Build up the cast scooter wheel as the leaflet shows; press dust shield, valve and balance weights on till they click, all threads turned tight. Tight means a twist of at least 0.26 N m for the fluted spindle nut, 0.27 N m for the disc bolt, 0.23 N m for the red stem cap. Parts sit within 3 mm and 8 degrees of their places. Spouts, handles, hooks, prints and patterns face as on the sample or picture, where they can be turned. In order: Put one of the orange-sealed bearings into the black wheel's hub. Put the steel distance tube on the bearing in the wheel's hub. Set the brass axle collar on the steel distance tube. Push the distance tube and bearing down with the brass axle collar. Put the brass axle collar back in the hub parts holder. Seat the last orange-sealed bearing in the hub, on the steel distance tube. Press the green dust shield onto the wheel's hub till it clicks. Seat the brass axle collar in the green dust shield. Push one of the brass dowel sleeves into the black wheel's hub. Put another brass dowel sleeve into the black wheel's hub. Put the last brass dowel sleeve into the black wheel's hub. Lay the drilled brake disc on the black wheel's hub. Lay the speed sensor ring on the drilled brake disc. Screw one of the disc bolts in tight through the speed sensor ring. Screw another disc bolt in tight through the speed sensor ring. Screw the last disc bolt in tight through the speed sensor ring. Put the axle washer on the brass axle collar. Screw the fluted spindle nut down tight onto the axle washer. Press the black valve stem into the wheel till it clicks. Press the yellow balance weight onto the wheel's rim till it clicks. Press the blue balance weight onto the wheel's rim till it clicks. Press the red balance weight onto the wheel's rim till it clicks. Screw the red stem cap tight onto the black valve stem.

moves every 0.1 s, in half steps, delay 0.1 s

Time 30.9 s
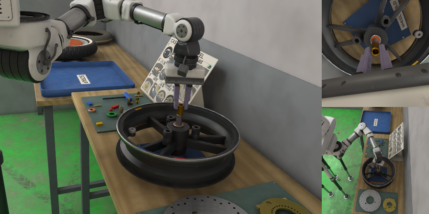C522 R524594463501600500400501494018e450530517

R499508502
R499504502
R499500502501500503510
hold
hold
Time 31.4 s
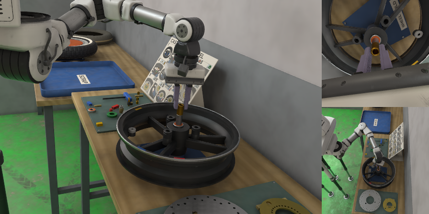C522 R524594463500600501400500494019e450529516

hold
R500496500
R500488500
R500478500
